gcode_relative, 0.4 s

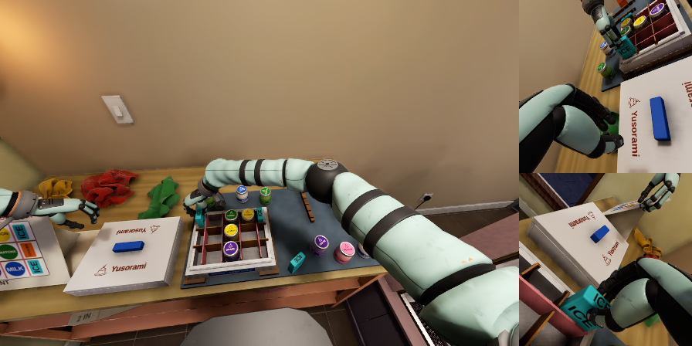R 459 166 135, 1 1 -100, 1 100 1, 15, tips 14 24 104, 19 51 106, 4 52 105. L 411 456 203, 0 0 -100, -58 81 0, 15, tips 13 -25 104, 18 -53 106, 3 -54 105. Base. Camera 100 -6 649, 72 -8 -69, -10 -99 1

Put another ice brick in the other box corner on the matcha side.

T1 G91 G1 X0.4 Y-0.3 Z-27.8 A0.0 B0.0 C0.0 S0.7
T2 G91 G1 X0.0 Y0.0 Z0.0 A0.0 B0.0 C0.0 S15.3
